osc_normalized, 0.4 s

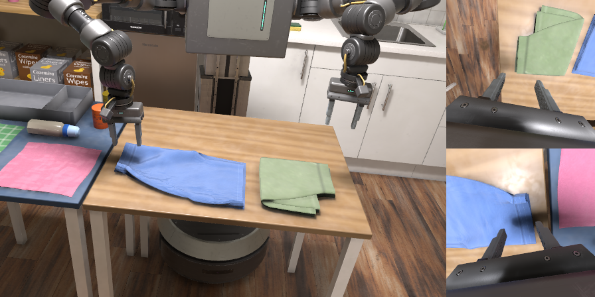R 435 -349 80, 1 9 -100, -13 -99 -9, 62. L 513 262 211, 0 0 -100, -30 -95 0, 62. Base. Camera 1491 -214 723, -84 13 -53, 9 99 9

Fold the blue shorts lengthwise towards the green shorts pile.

[-0.012, -0.017, 0.000, -0.001, -0.001, -0.015, -0.12, 0.013, -0.019, -0.002, -0.001, -0.003, -0.010, -0.12, 0.000, 0.000, 0.000]
